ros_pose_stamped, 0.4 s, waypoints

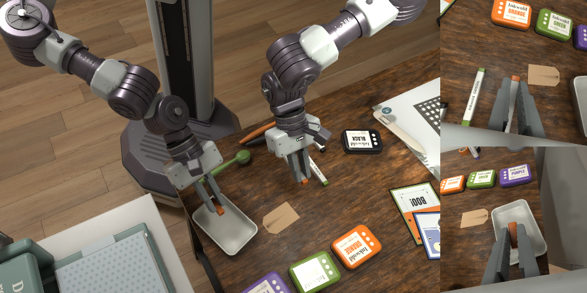R 519 344 821, 42 62 -66, 83 -56 0, 13. L 391 498 815, 40 41 -82, 71 -70 0, 13. Camera 806 439 1553, -51 -16 -85, -31 95 0
right_pose: {position: {x: 0.5194, y: 0.3442, z: 0.8214}, orientation: {x: -0.804, y: -0.428, z: -0.364, w: 0.194}}
right_gripper: {position: 0.0129}
left_pose: {position: {x: 0.3912, y: 0.4983, z: 0.8155}, orientation: {x: -0.881, y: -0.367, z: -0.277, w: 0.116}}
left_gripper: {position: 0.0127}

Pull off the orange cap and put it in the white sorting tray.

right_pose: {position: {x: 0.5189, y: 0.3448, z: 0.8174}, orientation: {x: -0.804, y: -0.427, z: -0.365, w: 0.195}}
right_gripper: {position: 0.0003}
left_pose: {position: {x: 0.3911, y: 0.4995, z: 0.8101}, orientation: {x: -0.880, y: -0.367, z: -0.278, w: 0.113}}
left_gripper: {position: 0.0000}
